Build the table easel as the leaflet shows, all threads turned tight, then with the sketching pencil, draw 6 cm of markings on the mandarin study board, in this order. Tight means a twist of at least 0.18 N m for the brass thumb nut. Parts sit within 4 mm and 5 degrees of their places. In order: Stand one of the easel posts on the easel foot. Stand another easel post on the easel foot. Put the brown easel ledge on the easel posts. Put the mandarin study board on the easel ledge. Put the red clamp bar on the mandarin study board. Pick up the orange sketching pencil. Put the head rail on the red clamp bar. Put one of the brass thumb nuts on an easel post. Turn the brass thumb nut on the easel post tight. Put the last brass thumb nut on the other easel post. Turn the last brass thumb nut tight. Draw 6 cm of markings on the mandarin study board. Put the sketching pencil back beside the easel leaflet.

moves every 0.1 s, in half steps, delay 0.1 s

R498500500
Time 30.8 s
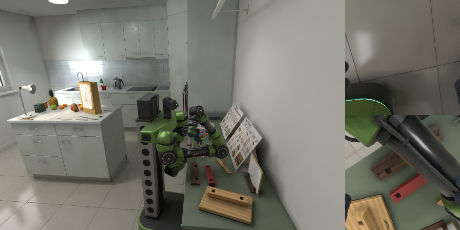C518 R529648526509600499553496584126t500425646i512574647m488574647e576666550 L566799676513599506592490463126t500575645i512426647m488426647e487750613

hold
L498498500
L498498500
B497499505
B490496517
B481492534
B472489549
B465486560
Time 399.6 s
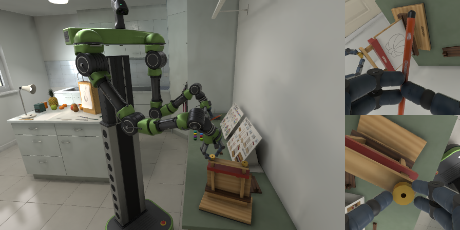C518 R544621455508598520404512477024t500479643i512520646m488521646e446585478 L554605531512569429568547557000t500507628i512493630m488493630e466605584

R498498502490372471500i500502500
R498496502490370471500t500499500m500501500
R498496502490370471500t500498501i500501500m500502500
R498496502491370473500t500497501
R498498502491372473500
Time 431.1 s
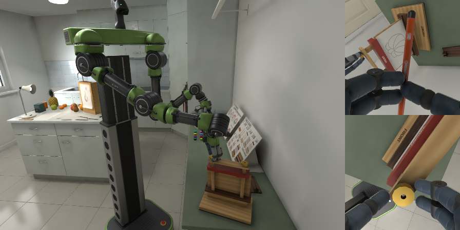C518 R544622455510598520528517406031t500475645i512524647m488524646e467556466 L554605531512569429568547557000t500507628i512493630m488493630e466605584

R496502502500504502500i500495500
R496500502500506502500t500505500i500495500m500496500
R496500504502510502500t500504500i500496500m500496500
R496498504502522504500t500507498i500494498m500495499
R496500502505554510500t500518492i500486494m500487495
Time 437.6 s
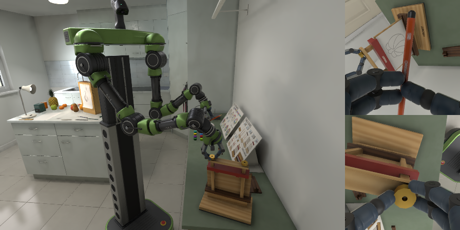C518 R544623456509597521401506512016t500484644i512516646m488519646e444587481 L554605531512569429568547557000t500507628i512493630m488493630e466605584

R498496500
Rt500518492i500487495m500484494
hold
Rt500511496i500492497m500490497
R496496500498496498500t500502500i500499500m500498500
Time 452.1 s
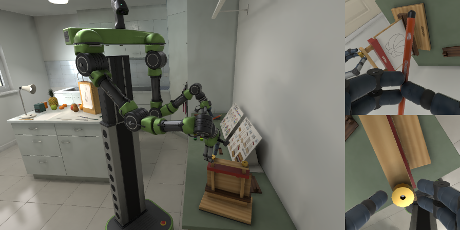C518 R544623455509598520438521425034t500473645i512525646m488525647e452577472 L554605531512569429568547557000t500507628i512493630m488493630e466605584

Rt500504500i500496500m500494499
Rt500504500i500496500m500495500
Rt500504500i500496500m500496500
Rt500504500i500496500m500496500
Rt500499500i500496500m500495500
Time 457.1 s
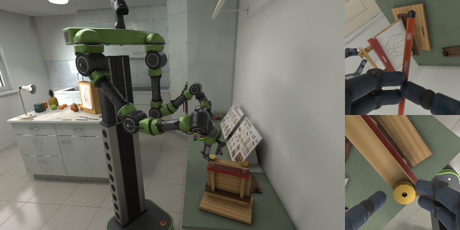C518 R544622456509598520420519443040t500470645i512528646m488528647e449581474 L554605531512569429568547557000t500507628i512493630m488493630e466605584

R498500502489386477500
R498500502491382475500i500497500
R498500504495414482500
R496498504499452490500
hold
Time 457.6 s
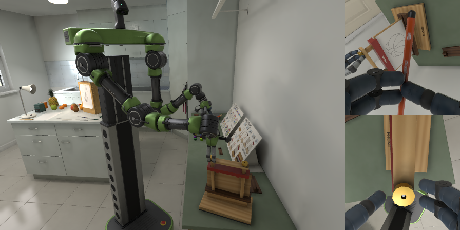C518 R544622456509598520478522405040t500471645i512528647m488528647e459569468 L554606530512569429568547557000t500507628i512493630m488493630e466605584

hold
hold
hold
R498498500
hold
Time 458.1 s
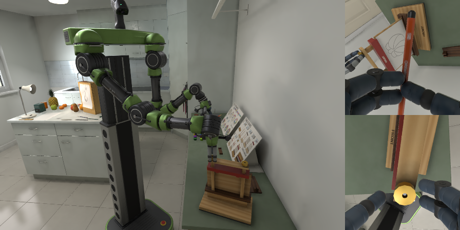C518 R544622456509598520482522404040t500471645i512528646m488528647e459568468 L554605531512569429568547557000t500507628i512493630m488493630e466605584

hold
R498498502500498498500
R498500500498496498500
R496502500
hold
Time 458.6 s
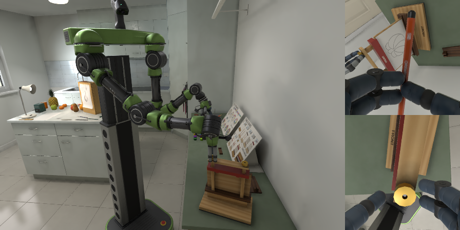C518 R544622456509598520484521404040t500471645i512528646m488528647e460568468 L554605531512569429568547557000t500507628i512493630m488493630e466605584

hold
hold
hold
hold
Rt500504500i500495500m500495500
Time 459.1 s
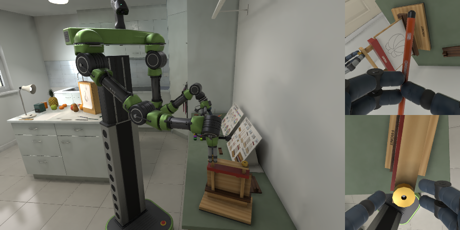C518 R544623456509598520484521404040t500471645i512528646m488528647e459568468 L554605531512569429568547557000t500507628i512493630m488493630e466605584

hold
Rt500504500m500495500
Rt500504500i500495500m500495500
Rt500504500i500495500m500495500
Rt500504500m500495500
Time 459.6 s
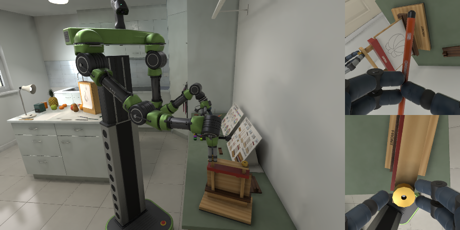C518 R544623456509598520484521404029t500476645i512522646m488522647e459568468 L554605531512569429568547557000t500507628i512493630m488493630e466605584

Rt500504500i500495500m500495500
Rt500504500i500495500m500495500
Rt500504500m500500499
Rt500499500i500495500m500500499
Rt500503499i500497499m500495498
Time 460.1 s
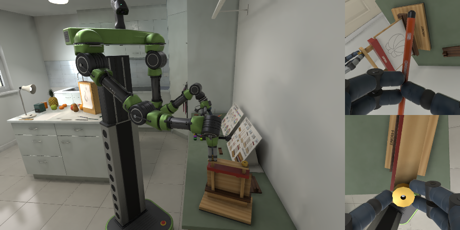C518 R544623456509598520484521404021t500480645i512517647m488519647e459568468 L554605531512569429568547557000t500507628i512493630m488493630e466605584

Rt500514494i500489495m500485495
Rt500521491i500485493m500482494
hold
Rt500521491i500485494m500483494
Rt500523490i500483493m500480493
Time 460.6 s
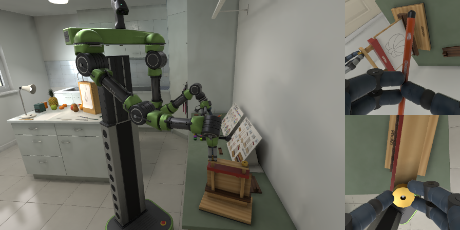C518 R544623456509598520484521404017t500482644i512515646m488517646e459568468 L554605531512569429568547557000t500507628i512493630m488493630e466605584

Rt500525488i500481492m500478491
Rt500528485i500478490m500476489
hold
Rt500527486
hold
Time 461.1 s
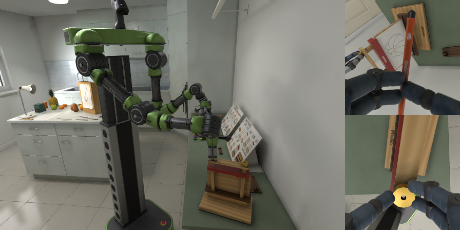C518 R544623456509598519484521404016t500482644i512515646m488517646e459568468 L554605531512569429568547557000t500507628i512493630m488493630e466605584

hold
hold
hold
hold
hold
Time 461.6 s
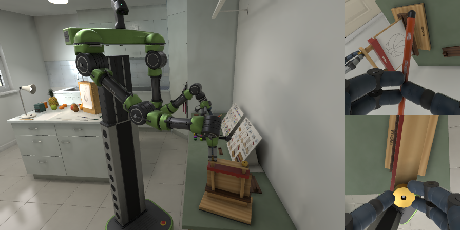C518 R544623456509598519484521403016t500482644i512515646m488517646e459568468 L554605531512569429568547557000t500507628i512493630m488493630e466605584

R498496504502510502500
R498496506504520504500
R498496508
R498496506502512502500
hold
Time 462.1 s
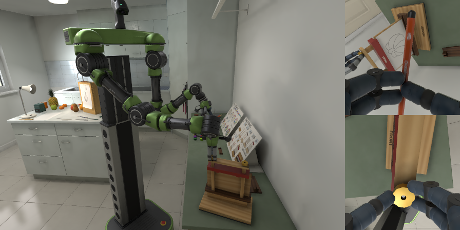C518 R544623456509598520476521405016t500482644i512514646m488516646e458570469 L554605531512569429568547557000t500507628i512493630m488493630e466605584

hold
hold
hold
hold
hold
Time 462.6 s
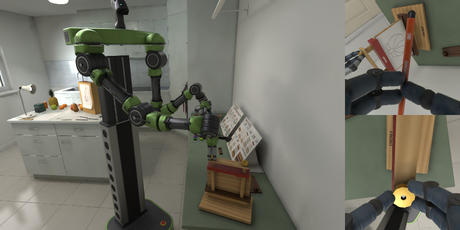C518 R545623456509598520474521406016t500483644i512514646m488516646e458570469 L554605531512569429568547557000t500507628i512493630m488493630e466605584

hold
hold
hold
hold
hold
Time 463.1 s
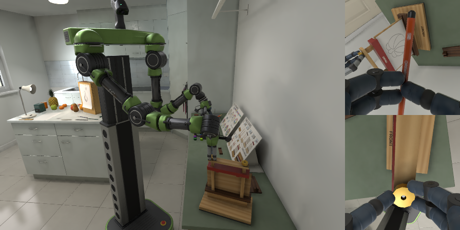C518 R545623456509598520474521406016t500483644i512514646m488516646e458570469 L554605531512569429568547557000t500507628i512493630m488493630e466605584

R494496502502508500500
R494496502502514502500m500475489
R494496502502514502500
hold
hold
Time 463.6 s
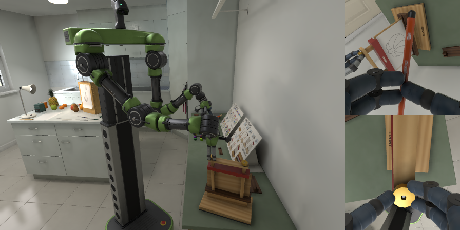C518 R544623457509598520469521407015t500483644i512514646m488516646e457572470 L554606531512569429568547557000t500507628i512493630m488493630e466605584

hold
hold
hold
hold
hold
